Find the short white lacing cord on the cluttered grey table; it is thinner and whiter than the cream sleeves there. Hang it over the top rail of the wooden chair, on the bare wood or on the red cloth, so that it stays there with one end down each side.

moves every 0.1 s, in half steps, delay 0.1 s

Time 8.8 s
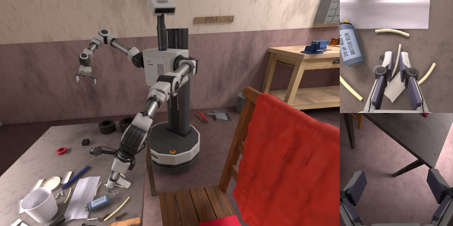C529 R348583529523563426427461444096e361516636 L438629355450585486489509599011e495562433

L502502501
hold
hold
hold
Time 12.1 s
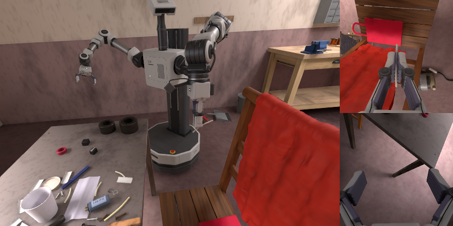C529 R348583529523563426427461444096e361516636 L522570364500598479481520596002e551503448

L603470516528498487500
L592478517525498490500
L577484515520498490500
L552490512512498493500
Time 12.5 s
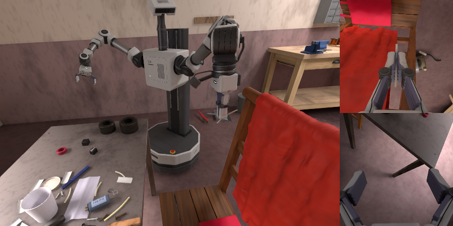C529 R348583529523563426427461444096e361516636 L541564367507600497482504598002e555508446

L528494507507498495500
hold
L505498503
hold
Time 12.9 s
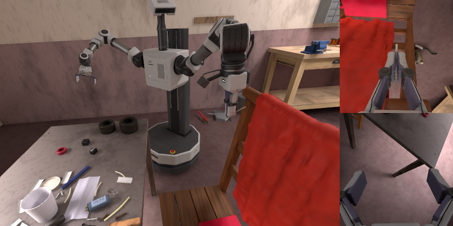C529 R348583529523563426427461444096e361516636 L546564368510599502482500598002e556510445

hold
L501498503
hold
hold
L500496504
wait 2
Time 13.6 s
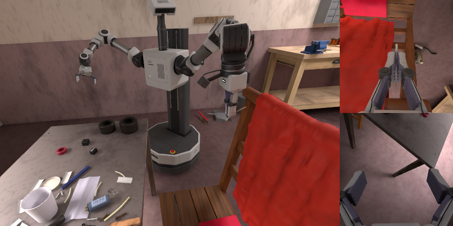C529 R348583529523563426427461444096e361516636 L547563368510599502481500598002e556510445

hold
L513498502
L524498500
L539498503
